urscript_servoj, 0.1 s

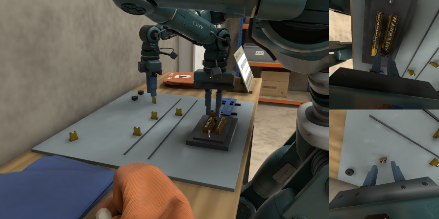R joints 84 32 -99 85 -94 77 14, 510 -154 56, 0 0 -100, -64 77 0, 39. L joints 96 8 -115 125 -99 66 28, 248 -2 61, -1 -1 -100, 100 1 -1, 16. Torso joints 391. Base. Camera 99 795 355, 33 -88 -34, -94 -35 -1
servoj([1.4599, 0.5608, -1.7308, 1.4779, -1.6434, 1.3454, 0.2391]) # right
rq_move(165) # right
servoj([1.6725, 0.1343, -2.0019, 2.1736, -1.7238, 1.1595, 0.4858]) # left
rq_move(218) # left
set_torso([0.391])
set_base([0.000, 0.000, 0.0000])

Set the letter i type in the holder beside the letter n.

servoj([1.6708, 0.1412, -2.0079, 2.1787, -1.7309, 1.1570, 0.4865]) # left
rq_move(229) # left
set_base([0.000, 0.000, 0.0002])
